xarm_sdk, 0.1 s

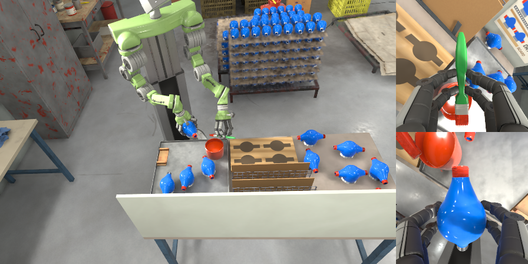R 381 -52 159, 3 22 -98, 3 -98 -22, 69, tips 19 -43 146, 18 42 146, -18 42 146, -18 -43 146. L 583 85 195, 57 -33 -75, 9 -89 46, 12, tips 18 12 146, 18 -16 146, -18 -11 145, -18 11 145. Base. Camera 1538 -410 1396, -65 23 -73, 45 88 -12
right.set_servo_cartesian([380.5, -52.0, 158.7, -167.4, -2.1, 1.5])
right.set_gripper_position(466)
right.move_thumb(18.7, -43.3, 146.4)
right.move_index(18.4, 41.9, 146.1)
right.move_middle(-18.4, 41.7, 146.1)
right.move_ring(-18.4, -43.2, 146.1)
left.set_servo_cartesian([582.8, 85.1, 194.8, 148.8, -28.2, 21.7])
left.set_gripper_position(81)
left.move_thumb(18.2, 12.4, 145.7)
left.move_index(18.4, -15.6, 146.1)
left.move_middle(-18.4, -11.2, 145.4)
left.move_ring(-18.4, 10.6, 145.2)
base.move(0.0, 0.0, 0.0)

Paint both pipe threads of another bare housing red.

right.set_servo_cartesian([381.1, -51.7, 160.3, -167.6, 4.0, -24.3])
right.set_gripper_position(366)
right.move_thumb(18.3, -9.0, 137.6)
right.move_index(22.4, -12.1, 125.1)
right.move_middle(-14.4, -11.3, 125.1)
right.move_ring(-14.4, 10.8, 125.1)
left.set_servo_cartesian([583.8, 69.0, 196.3, 151.2, -36.7, 17.0])
left.set_gripper_position(0)
left.move_thumb(18.2, -19.8, 126.5)
left.move_index(17.4, 30.3, 114.1)
left.move_middle(-18.9, 32.6, 111.1)
left.move_ring(-18.4, -31.2, 114.2)
base.move(-0.1, -0.1, 0.0)
